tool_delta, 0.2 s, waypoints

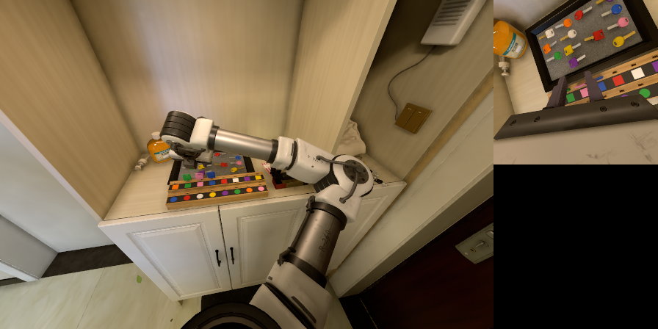R -165 341 448, -10 82 57, 99 13 -1, 34. Base. Head -12 38. Camera 456, 0 61 79, 100 0 0

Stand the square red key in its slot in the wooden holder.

R511504506500490517500 E500500
